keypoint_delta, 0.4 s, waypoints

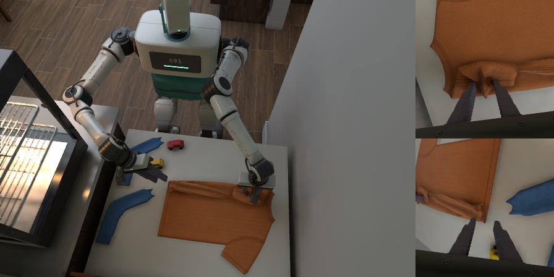R -178 1039 406, 52 85 -6, -85 52 9, 40. L 189 1069 368, 1 100 7, -99 0 10, 40. Base. Camera 1829, 1 87 50, 100 -1 0

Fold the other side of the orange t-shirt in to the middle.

R534474490470522474461506471 L501449496496501475496502474 B500500500
